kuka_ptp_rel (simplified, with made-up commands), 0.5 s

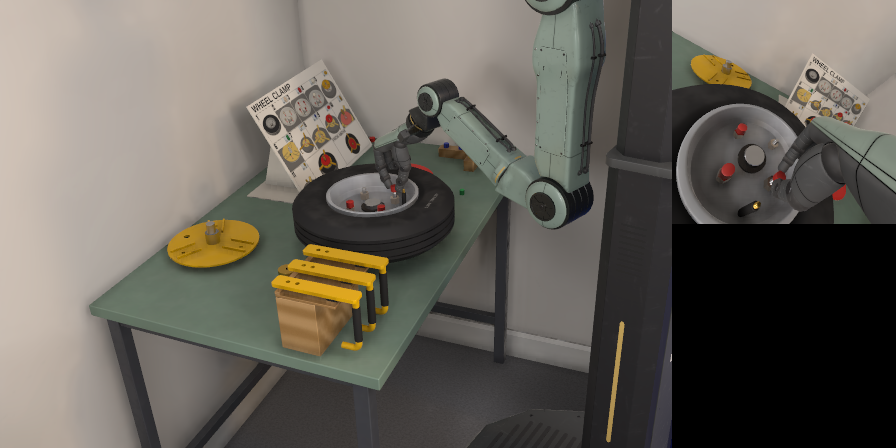R joints 12 -8 127 2 -82 -3, 496 -64 875, 0 0 -100, 99 -15 0, 3, tips 20 41 148, 21 73 150, 8 54 76, -14 52 68. Torso joints 669. Base. Camera -464 1236 1647, 58 -66 -47, -77 -63 -8

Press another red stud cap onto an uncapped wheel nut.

PTP_REL {A1 -0.01, A2 -0.29, A3 -0.67, A4 0.01, A5 0.95, A6 -0.03}
GRIP(0.0)
